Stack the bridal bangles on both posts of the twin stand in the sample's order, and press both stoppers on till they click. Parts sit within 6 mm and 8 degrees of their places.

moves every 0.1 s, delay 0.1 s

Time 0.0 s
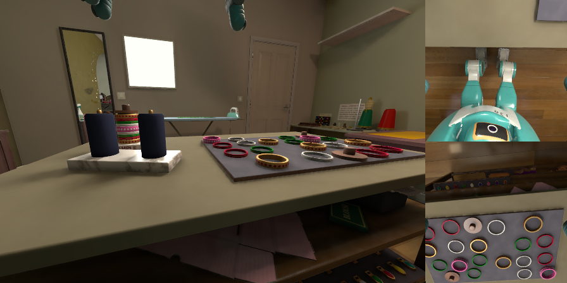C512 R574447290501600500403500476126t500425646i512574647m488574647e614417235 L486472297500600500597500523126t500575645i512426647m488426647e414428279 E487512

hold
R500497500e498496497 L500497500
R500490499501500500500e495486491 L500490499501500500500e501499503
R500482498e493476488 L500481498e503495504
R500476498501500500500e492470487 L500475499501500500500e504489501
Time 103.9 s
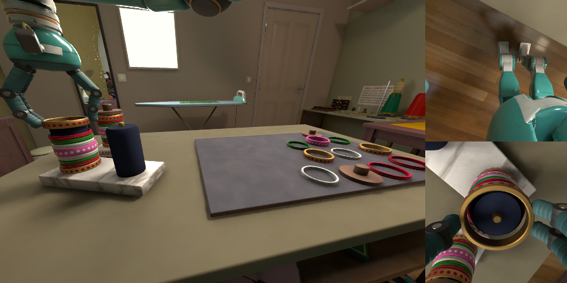C520 R421519321500600500423500437064t500459646i512540647m488540646e495467310 L428475247500600500583500556126t500575645i512426647m488426647e376452205 E466520

R500509500
R500503500
R500501500
hold
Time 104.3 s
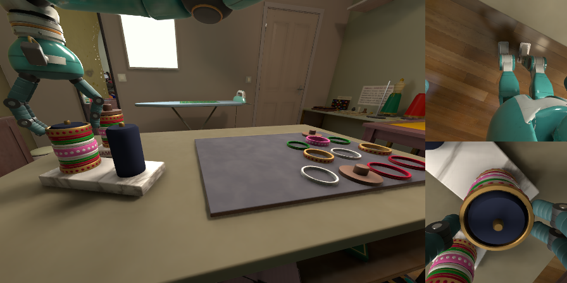C520 R420521321500600500423500437064t500459646i512540647m488540646e495469310 L428475247500600500583500556126t500575645i512426647m488426647e376452205 E466520

Rt500504500i500497500m500497500
Rt500501500i500499500m500499500
Rt500499500i500501500m500501500
Rt500498500i500502500m500502500
Rt500496500i500504500m500504500
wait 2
Rt500499500
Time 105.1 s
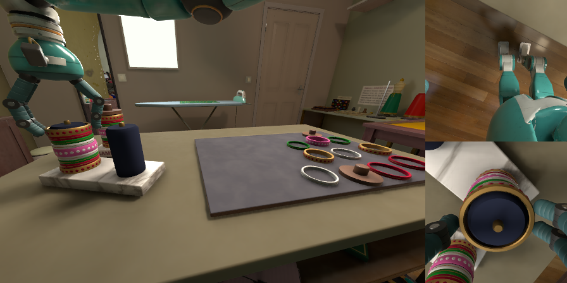C520 R421521321500600500423500437072t500455646i512544647m488544646e495469310 L428475247500600500583500556126t500575645i512426647m488426647e376452205 E466520

hold
R500499500
R500496500
R500488500
R503480500
R513474501
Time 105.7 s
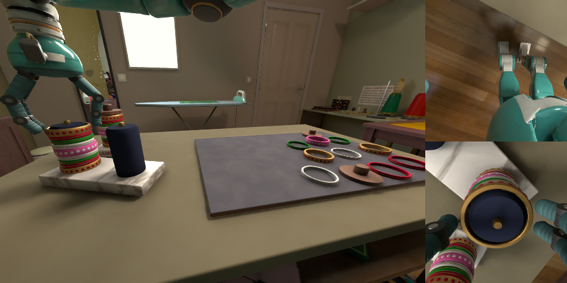C520 R421518321500600500423500437072t500455646i512544647m488544646e495466310 L428475247500600500583500556126t500575645i512426647m488426647e376452205 E466520

R526472503
R541479505
R551490506
R555497507
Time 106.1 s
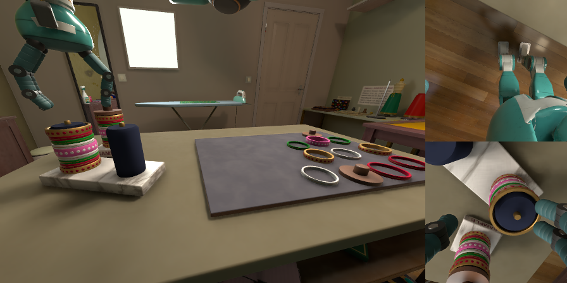C520 R434508322499600501423500437072t500455646i512544647m488544646e511463321 L428475247500600500583500556126t500575645i512426647m488426647e376452205 E466520

R556502507
R556505506
R555507506
R554508507500500498500
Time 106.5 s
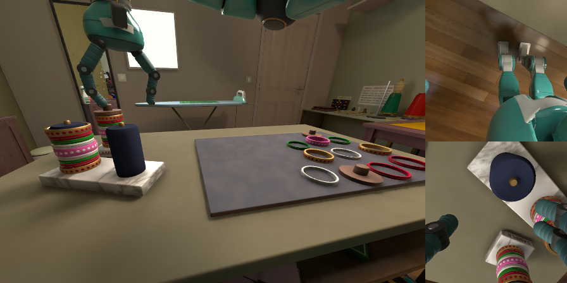C520 R457509325499600500423499437072t500455646i512544647m488544646e535466330 L428475247500600500583500556126t500575645i512426647m488426647e376452205 E466520

R554509506
R554510506
R554510507
R554511506
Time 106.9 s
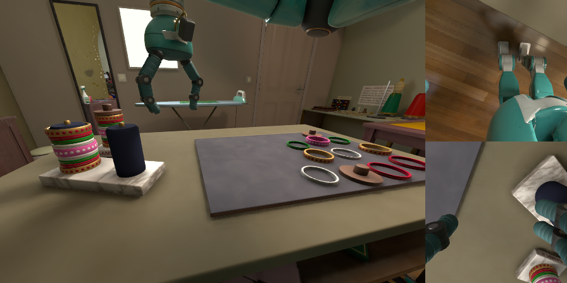C520 R481513328500600501423500437072t500455646i512544647m488544646e559467331 L428475247500600500583500556126t500575645i512426647m488426647e376452205 E466520

R553511506
R552512506
R553512507500500500500
R553513507
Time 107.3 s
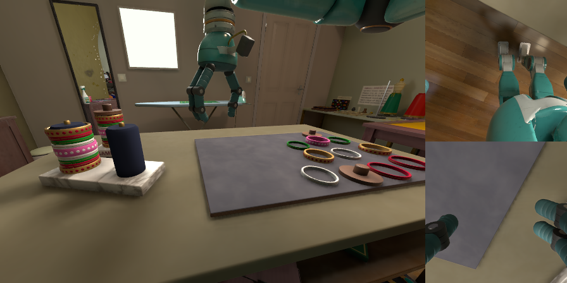C520 R504518331500600500423500437072t500455646i512544647m488544646e582465324 L428475247500600500583500556126t500575645i512426647m488426647e376452205 E466520

R553513506
R552513506
R552513507
R552514507
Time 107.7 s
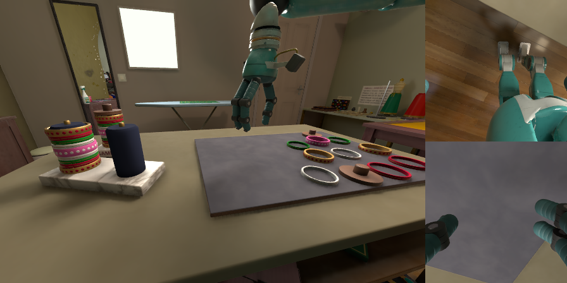C520 R527523334500600500423499437072t500455646i512544647m488544646e601456311 L428475247500600500583500556126t500575645i512426647m488426647e376452205 E466520

R552514507501500499500
R552515507
R552515507
R552515507
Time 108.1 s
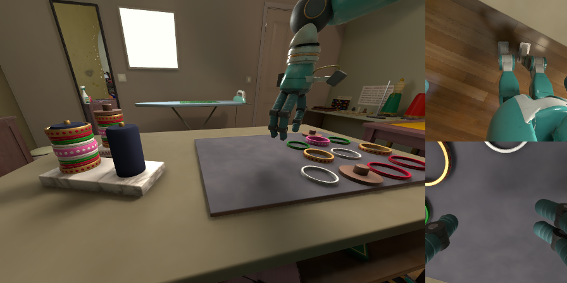C520 R550530337500600500423500436072t500455646i512544647m488544646e610444297 L428475247500600500583500556126t500575645i512426647m488426647e376452205 E466520

R549514507e508484478
R539511505e506491485
R526508504501500500500
R513504502
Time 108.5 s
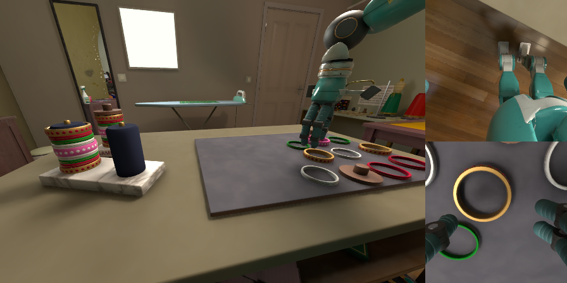C520 R569535339500600500423500436072t500455646i512544647m488544646e613439290 L428475247500600500583500556126t500575645i512426647m488426647e376452205 E466520

hold
hold
hold
R500507500
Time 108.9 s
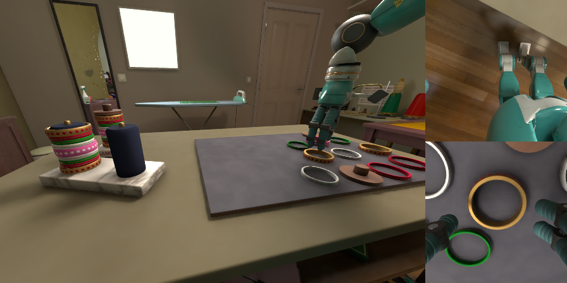C520 R571536339500600500423500436072t500455646i512544647m488544646e613439290 L428475247500600500583500556126t500575645i512426647m488426647e376452205 E466520

R500514499
R500518500
R500517500
R500514500
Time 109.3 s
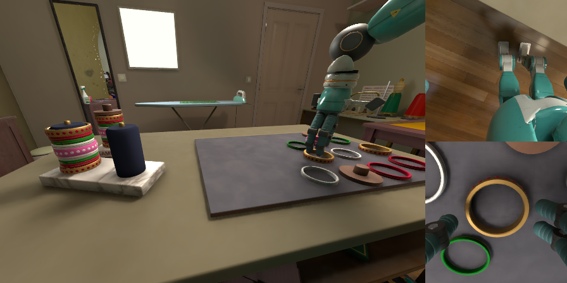C520 R571542339500600500423500436072t500455646i512544647m488544646e612441293 L428475247500600500583500556126t500575645i512426647m488426647e376452205 E466520

R500510500
R500505500
hold
hold
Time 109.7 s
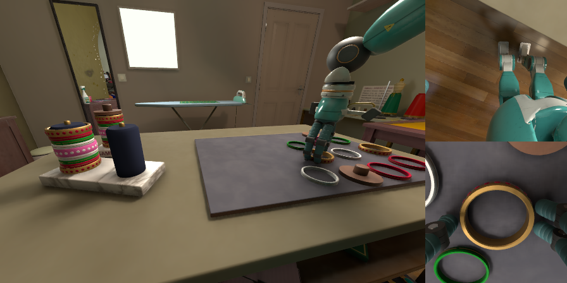C520 R571546339500600500423500436072t500455646i512544647m488544646e612442294 L428475247500600500583500556126t500575645i512426647m488426647e376452205 E466520

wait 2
Rt500505500i500495500m500495500
hold
Rt500505500i500495500m500495500
Rt500505500i500495500m500495500
Rt500501500i500499500m500499500
Rt500504500i500497500m500497500
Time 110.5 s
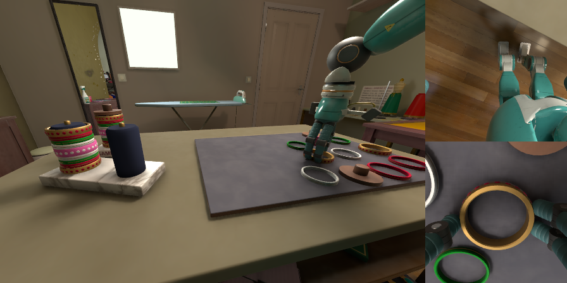C520 R571546339500600500423500436065t500458646i512540647m488540647e612442294 L428475247500600500583500556126t500575645i512426647m488426647e376452205 E466520

R498496500
R494488499t500505500i500496500m500497500
R482482497m500496500
R467479493
R455479491499499500500t500505499
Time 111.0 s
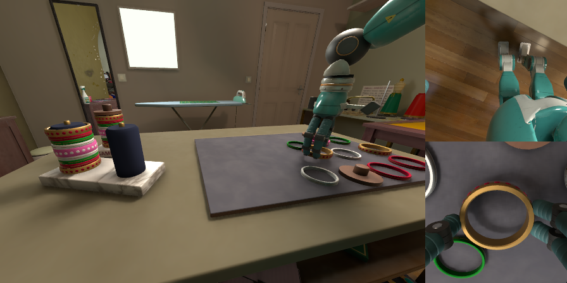C520 R565540338500600501423501437064t500459646i512540647m488540647e612442294 L428475247500600500583500556126t500575645i512426647m488426647e376452205 E466520

R450481491499498500500
R448483491499497500500
R448484491
R448485490500498500500
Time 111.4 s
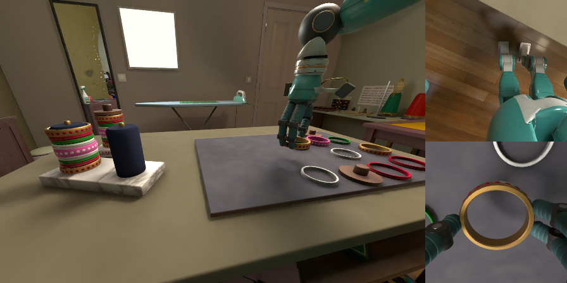C520 R544532335500600500425500434064t500459645i512540647m488540647e607451305 L428475247500600500583500556126t500575645i512426647m488426647e376452205 E466520

R447486490500497500500e473524533
R447486491499497501500e465522533
R447486492499498501500
R447488491499498500500
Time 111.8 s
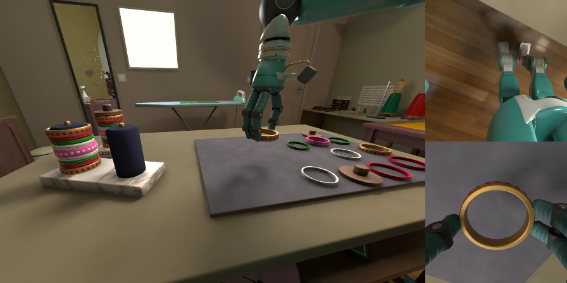C520 R521526331500600500427500432064t500459645i512540647m488540647e592462319 L428476247500600500583500556126t500575645i512426647m488426647e376452205 E466520

R447487491500497500500
R447487490
R446488491500498500500
R446488491500497501500
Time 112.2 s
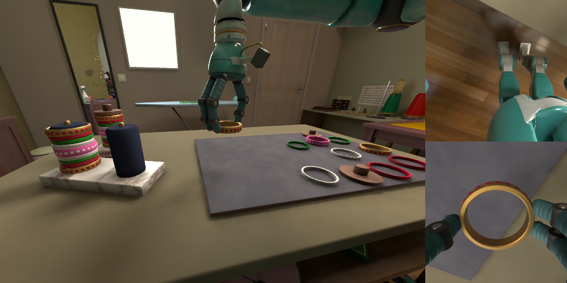C520 R498520327500600500429500430064t500459645i512540647m488540647e569468329 L428475247500600500583500556126t500575645i512426647m488426647e376452205 E466520

R447488491500497501500
R447489491500498500500
R446489491500498500500
R446489491500498501500
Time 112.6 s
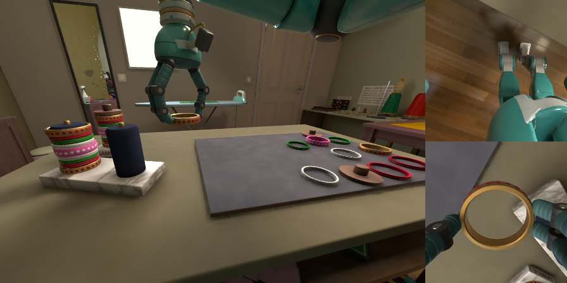C520 R474515323501600500432500427064t500459645i512540647m488540647e545469331 L428475247500600500583500556126t500575645i512426647m488426647e376452205 E466520

R447490491500497501500
R454493493
R466496495
R480498497500499501500
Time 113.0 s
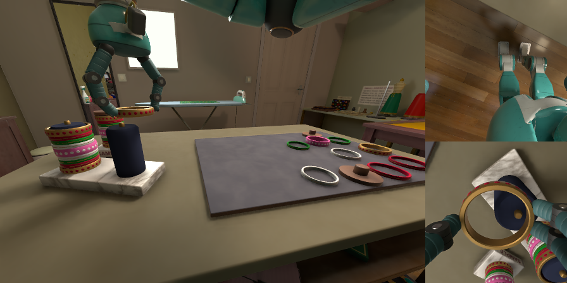C520 R453511319501600500434500425064t500459645i512540647m488540647e525467327 L428475247500600500583500556126t500575645i512426647m488426647e376452205 E466520

R492499498
hold
hold
hold
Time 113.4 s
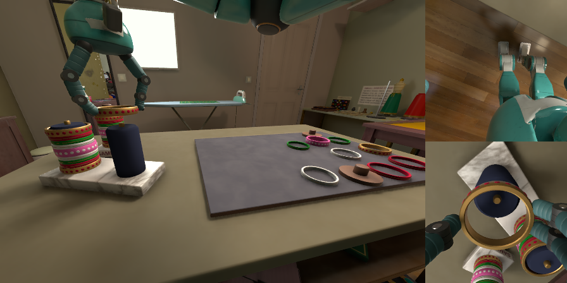C520 R450511318500600500435500424064t500459645i512540647m488540647e523467327 L428475247500600500583500556126t500575645i512426647m488426647e376452205 E466520

hold
hold
R500500501
hold
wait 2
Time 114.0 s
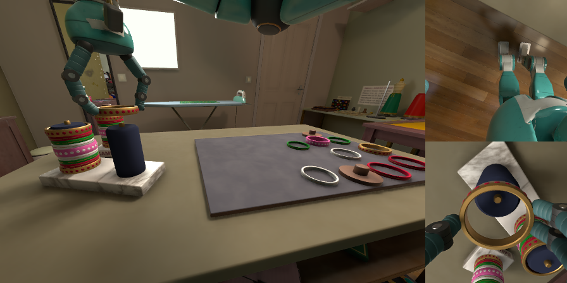C520 R450511319500600500435500424064t500459645i512540647m488540647e524467327 L428475247500600500583500556126t500575645i512426647m488426647e376452205 E466520

R504507496
R507514493
R506517495
R502518498
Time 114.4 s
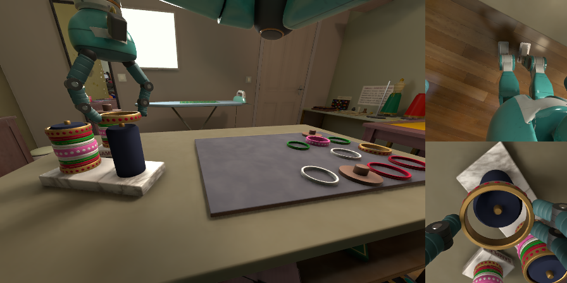C520 R452515317500600500435500424064t500459645i512540647m488540647e526470328 L428475247500600500583500556126t500575645i512426647m488426647e376452205 E466520

R500524500
R500532500
R500538500
R500541500
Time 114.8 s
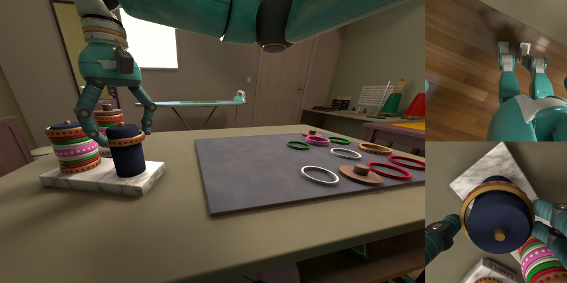C520 R452528317500600500435500424064t500459645i512540647m488540647e527477328 L428475247500600500583500556126t500575645i512426647m488426647e376452205 E466520

R500536500
R500526501
R500514500
R500505500
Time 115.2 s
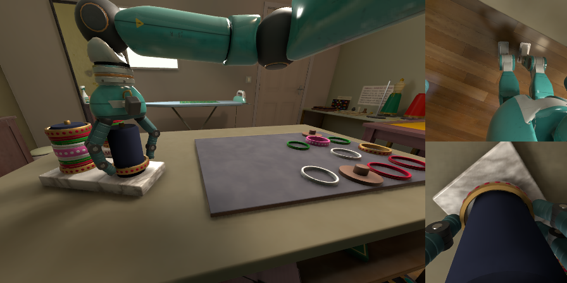C520 R452540316499600500435499424064t500459645i512540647m488540647e527483327 L428475247500600500583500556126t500575645i512426647m488426647e376452205 E466520

hold
hold
Rt500502500i500498500m500498500
Rt500499500i500499500m500499500
Rt500498500i500502500m500502500
Rt500498500i500503500m500503500
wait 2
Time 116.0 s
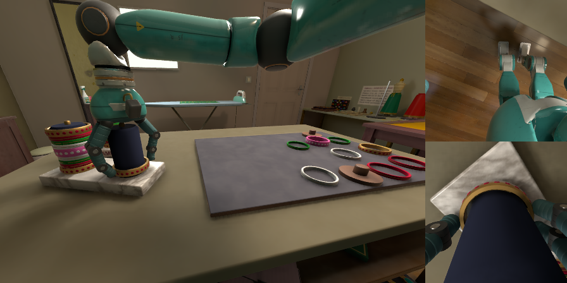C520 R451540317499600500435499424068t500457645i512542647m488542647e527483327 L428475247500600500583500556126t500575645i512426647m488426647e376452205 E466520

R500500500
hold
R500499500
hold
R500494500
R500485500
R500471500
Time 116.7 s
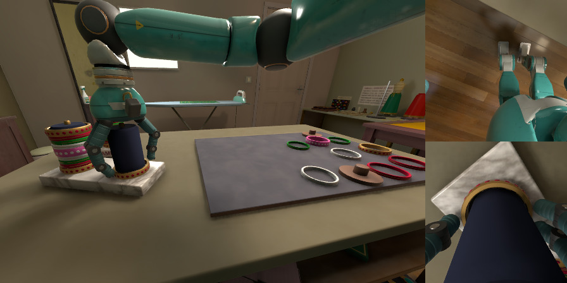C520 R452538316500600500435499424069t500456645i512543647m488543647e527481327 L428475247500600500583500556126t500575645i512426647m488426647e376452205 E466520

R500458500500499500500
R502449500
R504447500500498499500
R511450500500497499500e507468501
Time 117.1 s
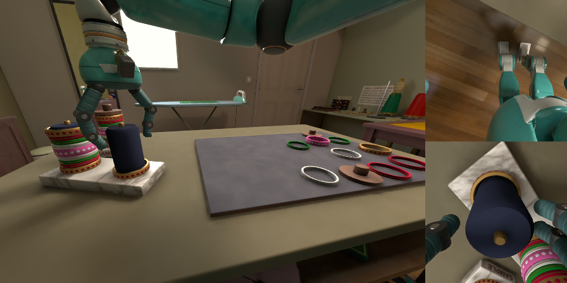C520 R452520317500600500436500424069t500456645i512543647m488543647e526471328 L428475247500600500583500556126t500575645i512426647m488426647e376452205 E466520

R524455500500497500500e522464504
R537465501500498500500e536471506
R547478501500498499500e544478505
R551487501500498500500e551480502
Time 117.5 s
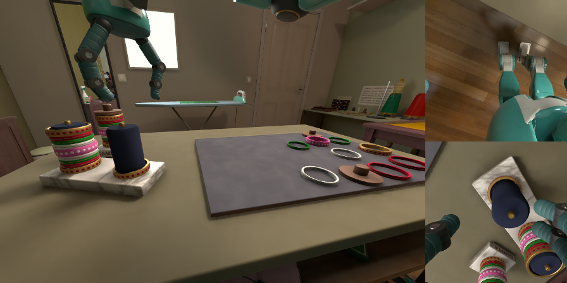C520 R464503317500600500438500421069t500456645i512543647m488543647e540458330 L428475247500600500583500556126t500575645i512426647m488426647e376452205 E466520

R553495501500498500500
R554501501499498499500
R554505501499497499500
R553508502
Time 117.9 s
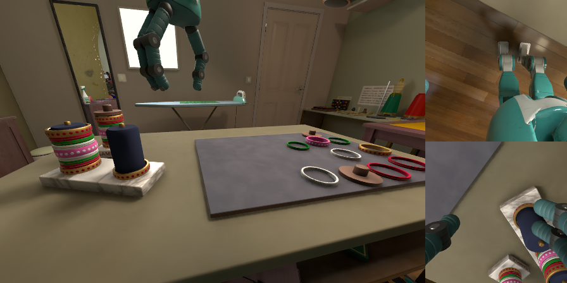C520 R487501318500600500441500419069t500456645i512543647m488543647e564455329 L428476247500600500583500556126t500575645i512426647m488426647e376452205 E466520

R553509502500498500500
R553511501500498499500
R552512501500497499500
R552514501
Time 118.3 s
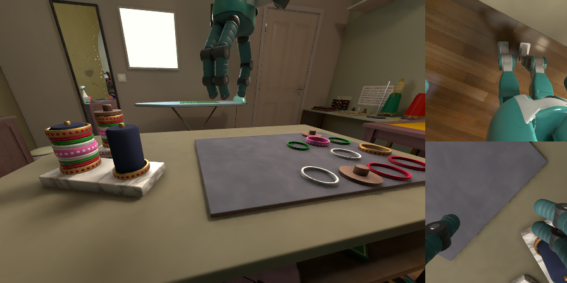C520 R510505318500600500444500417069t500456645i512543647m488543647e588454320 L428476247500600500583500556126t500575645i512426647m488426647e376452205 E466520

R552515502500498500500
R551515502501498500500
R551516502501498500500
R550516502500498500500
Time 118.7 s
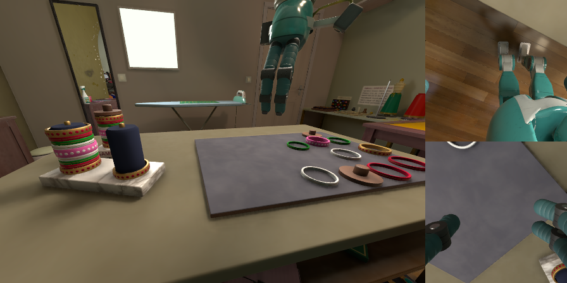C520 R533512319500600500447500415069t500456645i512543647m488543647e608446301 L428476247500600500583500556126t500575645i512426647m488426647e376452205 E466520

R551517502500498499500
R551518502500498499500
R551518502501497500500e514484456
R550518502501497500500
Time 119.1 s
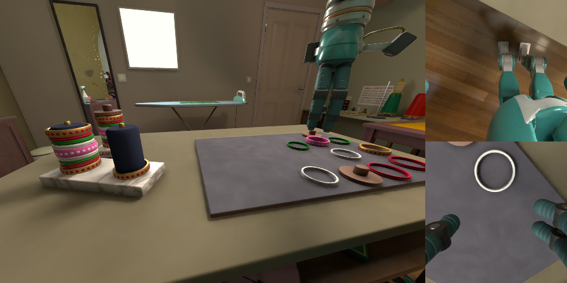C520 R555520320500600500450500414069t500456645i512543647m488543647e617437280 L428476247500600500583500556126t500575645i512426647m488426647e376452205 E466520

R550518502
R551519502500498499500
R550519503501497500500
R550519503
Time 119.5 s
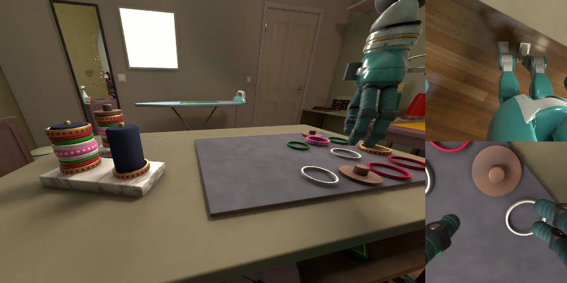C520 R577528320500600500453500412069t500456645i512543647m488543647e619432268 L428475247500600500583500556126t500575645i512426647m488426647e376452205 E466520

R549519502500498499500e503500487
R543517501500498499500
R532512501
R519506501501499499500
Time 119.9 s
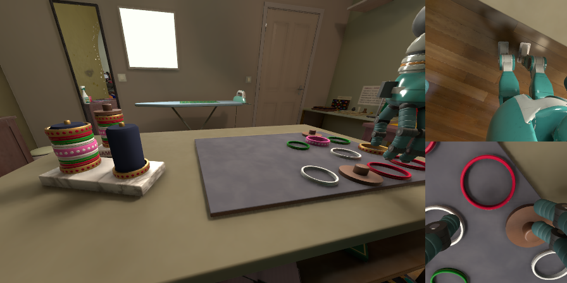C520 R596535321500600500455500410069t500456645i512543647m488543647e620432264 L428475247500600500583500556126t500575645i512426647m488426647e376452205 E466520

hold
R501501500
hold
hold
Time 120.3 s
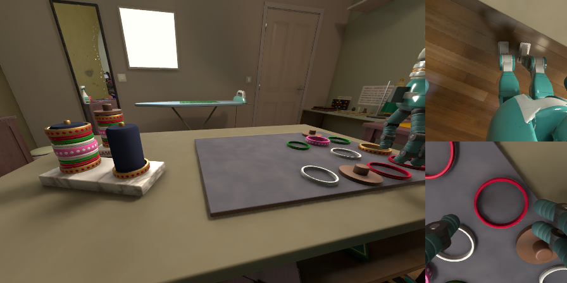C520 R600536321500600500456501410069t500456645i512543647m488543647e620432264 L428475247500600500583500556126t500575645i512426647m488426647e376452205 E466520

hold
hold
R499500500
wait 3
R498507498
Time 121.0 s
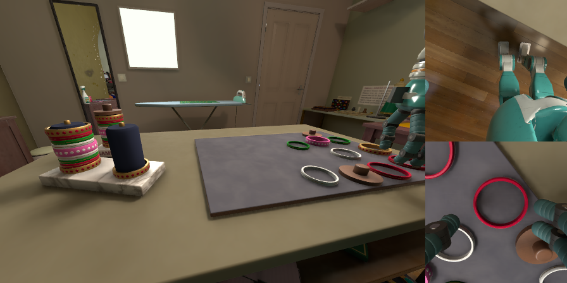C520 R599536321500600500456501410069t500456645i512543647m488543647e620432264 L428475247500600500583500556126t500575645i512426647m488426647e376452205 E466520

R497514497
R497518498
R499518500
R500515500
